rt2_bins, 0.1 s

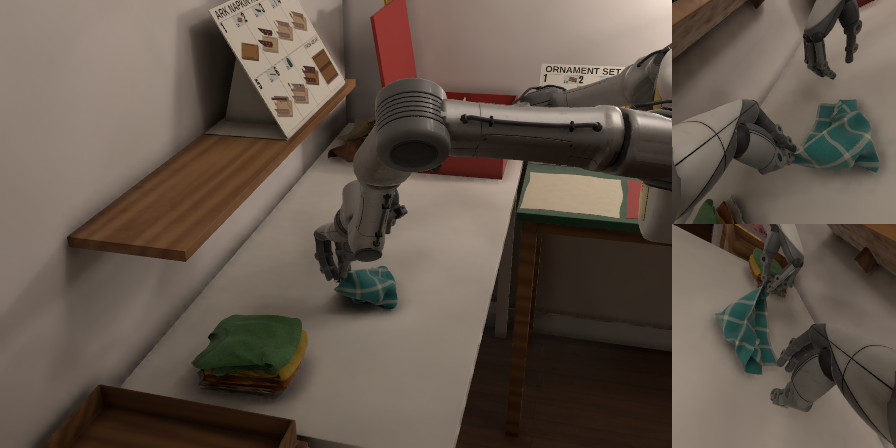R 677 -95 85, 2 2 -100, 54 84 3, 35, tips 14 25 134, 25 76 136, 7 76 135, -11 77 131. L 676 129 103, 3 -2 -100, -83 56 -4, 0, tips 17 -44 134, 27 -55 136, 6 -52 135, -11 -51 131. Base. Camera 125 1362 888, 37 -82 -45, -92 -39 -4

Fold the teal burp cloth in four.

0 131 134 126 128 128 141 168 128 128 128 128 128 128 128 128 128 128 128 128 128 128 128 128 128 128 255 128 128 128 128 128 128 128 128 128 128 128 128 128 128 128
